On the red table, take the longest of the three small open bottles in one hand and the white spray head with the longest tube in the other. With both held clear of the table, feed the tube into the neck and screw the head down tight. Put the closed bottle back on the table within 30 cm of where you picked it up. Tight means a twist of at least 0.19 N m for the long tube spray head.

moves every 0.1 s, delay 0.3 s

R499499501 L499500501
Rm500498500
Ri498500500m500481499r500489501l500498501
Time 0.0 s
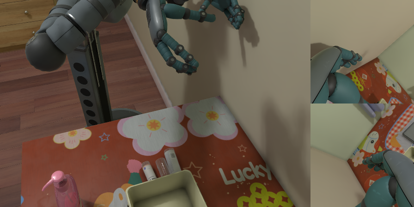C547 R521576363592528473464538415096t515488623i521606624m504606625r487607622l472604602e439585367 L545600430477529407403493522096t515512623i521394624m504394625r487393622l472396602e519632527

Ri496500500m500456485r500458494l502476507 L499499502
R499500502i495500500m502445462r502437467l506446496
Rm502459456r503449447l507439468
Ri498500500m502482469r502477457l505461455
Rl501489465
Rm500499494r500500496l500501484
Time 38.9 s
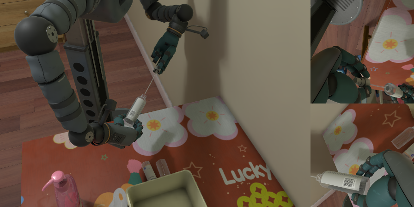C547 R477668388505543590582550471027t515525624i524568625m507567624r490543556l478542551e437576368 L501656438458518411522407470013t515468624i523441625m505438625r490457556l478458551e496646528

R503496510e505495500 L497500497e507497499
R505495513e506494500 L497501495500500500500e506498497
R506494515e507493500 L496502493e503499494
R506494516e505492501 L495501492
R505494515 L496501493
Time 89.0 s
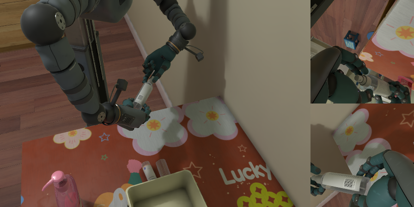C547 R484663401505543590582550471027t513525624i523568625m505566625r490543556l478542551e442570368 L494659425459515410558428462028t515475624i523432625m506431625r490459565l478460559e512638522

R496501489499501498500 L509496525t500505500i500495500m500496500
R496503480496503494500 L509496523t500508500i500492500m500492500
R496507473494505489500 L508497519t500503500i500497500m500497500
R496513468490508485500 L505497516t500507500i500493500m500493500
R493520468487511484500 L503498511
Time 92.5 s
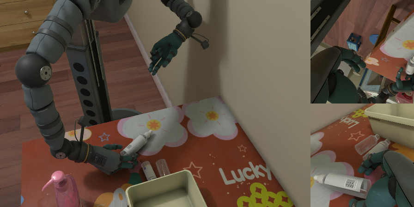C547 R474694375547564560578501438056t515512624i523581625m506585625r490541564l478540557e425602373 L501657441459515410558428462059t515490624i524416625m506416625r490460566l479461560e513635536

R501469504i500502500
R501476503l500500501
R500484502r500499500
hold
hold
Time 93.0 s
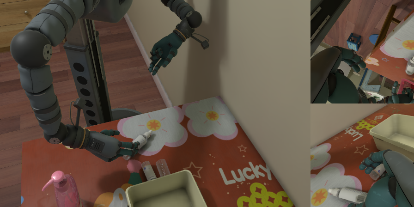C547 R474676375547565560578501438069t515505624i524589625m506589625r490541566l479539559e432583368 L501657441459515410558428462059t515490624i524416625m506416625r490460566l479461560e513635537

hold
R500499502
hold
hold
hold
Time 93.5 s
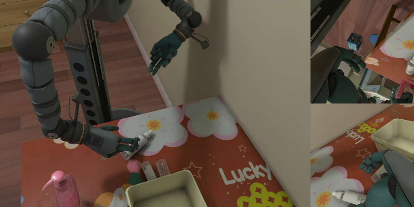C547 R474672375547564560578501438069t515505624i524589625m506589625r490540566l479539560e434579368 L501657441459515410558428462059t515490624i524416625m506416625r490460566l479461560e513635537

hold
hold
hold
hold
hold
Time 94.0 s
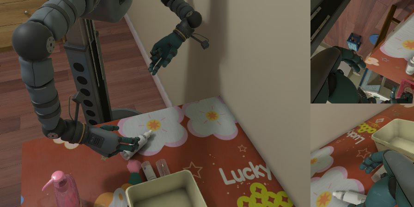C547 R474672376547564560578501438069t515505624i524589625m506589625r490540566l479539560e434579368 L501657441459515410558428462059t515490624i524416625m506416625r490460566l479461560e513635537

hold
hold
hold
hold
hold
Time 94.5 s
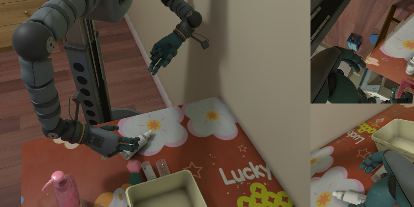C547 R474672376547564560578501438069t515505624i524589625m506589625r490540566l479539560e434579368 L501657441459515410558428462059t515490624i524416625m506416625r490460566l479461560e513635537

done
